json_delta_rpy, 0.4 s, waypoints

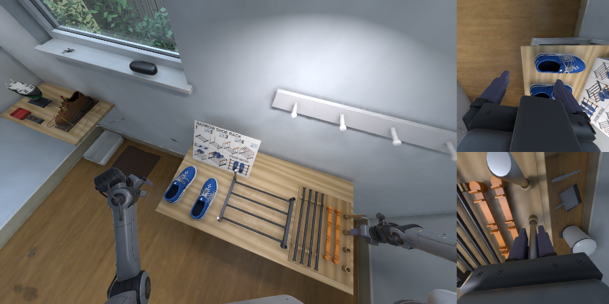R 123 -679 875, 0 0 -100, -46 -89 0, 23. L 420 379 1070, 0 0 -100, 78 -62 0, 94. Base. Camera 222 -7 1791, 45 -5 -89, -12 -99 0

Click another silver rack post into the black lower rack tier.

{"right": {"position": {"x": 0.0, "y": -0.1, "z": 5.0}, "grip": 0.00}, "base": {"forward": -0.1, "left": 0.1, "turn_left": 0.0}}
